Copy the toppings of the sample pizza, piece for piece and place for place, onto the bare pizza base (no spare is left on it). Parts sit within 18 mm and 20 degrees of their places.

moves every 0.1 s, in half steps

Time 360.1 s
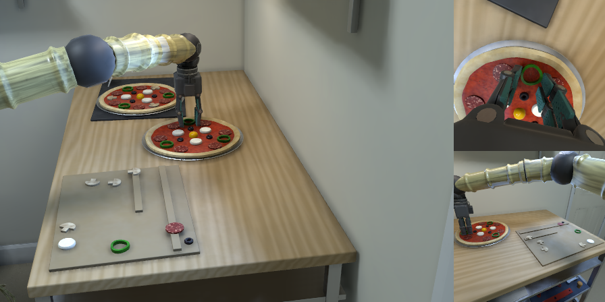C526 R466671663500600500598500519040e421590554

R500500500500500500508
hold
hold
hold
R498494499
R498480499
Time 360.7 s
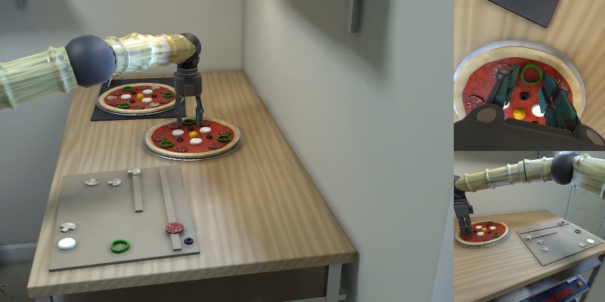C526 R466671663500600500598500519048e421590554

R495466494
R483464474500502500500
R468468448500504500500
R456474426500504500500
R450480413500504500500
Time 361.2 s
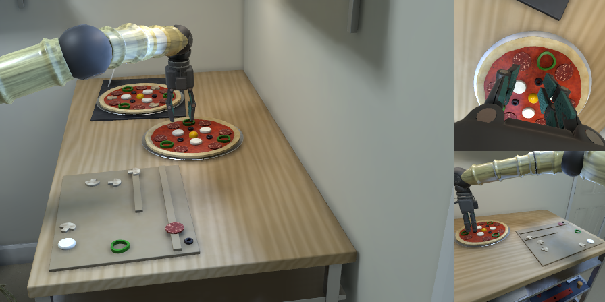C526 R460662653501600500599499517048e423581541

R444486409499504502500
R442490409499504502500
R443492407497504501500
R443494407499504502500
R442496409499504502500
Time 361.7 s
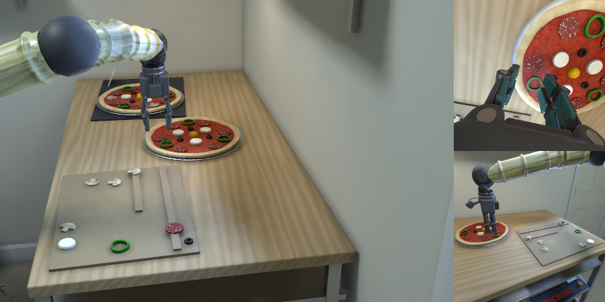C526 R444659628501600501599499513048e422570513

R443500407497504501500
R444500409497504501500
R442502409499504504500
R443502407499504504500
R443504407499504502500
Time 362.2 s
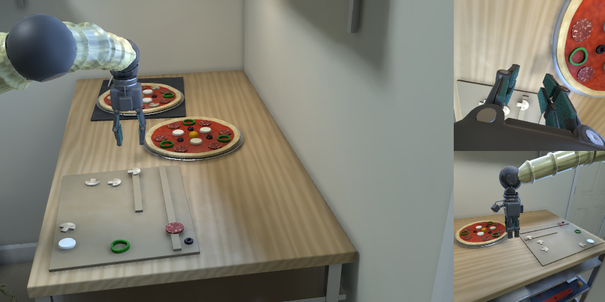C526 R429660602500600501600499510048e418565488

R442508409497504501500
R442510409497506501500
R444514409
R449518415499504502500
R459522435499504502500
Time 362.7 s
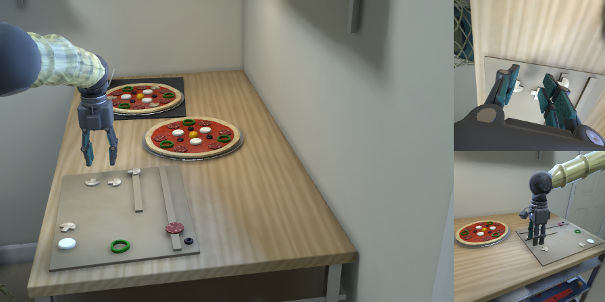C526 R413663578501600501600499506048e410563465

R472520456497504501500
R486512479
hold
hold
R502518501
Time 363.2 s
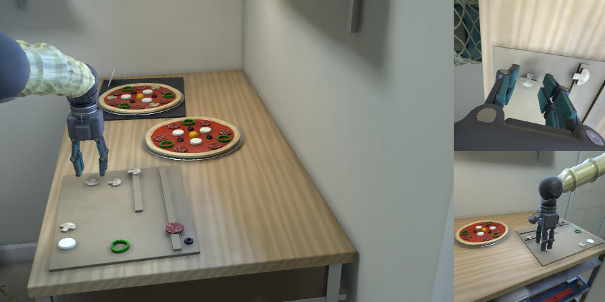C526 R410666572500600500600500504048e408564460

R503536499
R503534499
R500522500
R497510501
hold
